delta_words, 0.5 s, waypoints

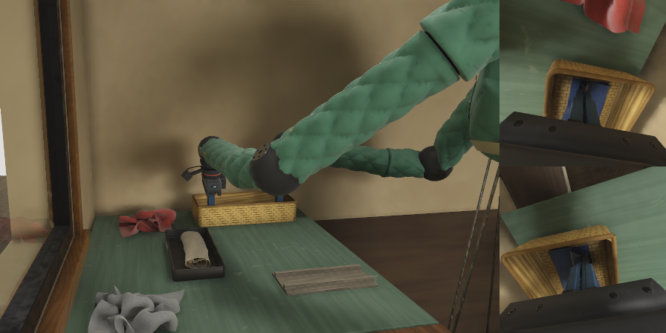R 99 417 1562, -9 99 11, 22 13 -97, 2. L -126 420 1515, -5 97 23, -22 -24 95, 2. Base. Camera 467, 0 18 98, 100 -1 0

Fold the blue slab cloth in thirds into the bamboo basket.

R right 1 down 21 near 5 tipnear 2 tipright 2 open 1 L down 18 near 4 tipnear 2 open 1 B500500500
